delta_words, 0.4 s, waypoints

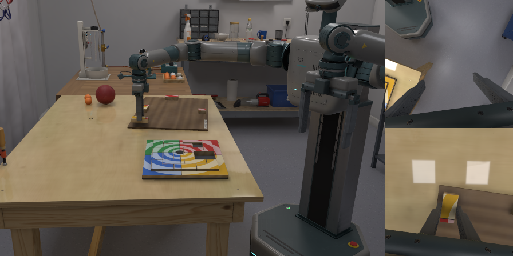R -234 570 1794, 1 100 0, 4 0 100, 38. L 363 361 1006, 0 100 0, 58 0 -81, 128. Base. Camera 620, 1 33 94, 100 -2 0

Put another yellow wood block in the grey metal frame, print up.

R right 28 up 35 near 37 ccw 9 close 12 L right 1
